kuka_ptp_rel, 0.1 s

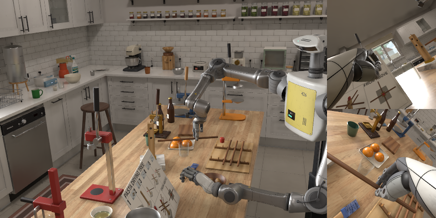R joints 77 75 -95 105 -106 90 -30, 507 -409 166, 4 10 -99, -19 -98 -11, 6, tips 17 40 135, 25 63 136, 8 62 135, -11 43 71. L joints 23 23 -44 87 19 5 18, 690 0 114, 53 -63 -57, -45 36 -81, 0, tips 27 -88 110, 25 -99 118, 5 -91 120, -14 -84 114. Torso joints 911. Base. Camera 1094 1339 942, -21 -93 -31, -97 23 -4

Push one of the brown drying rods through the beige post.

R: PTP_REL {A1 0.01, A2 -0.06, A3 -0.03, A4 0.08, A5 -0.27, A6 -0.05, A7 -0.01}
R: GRIP(0.0)
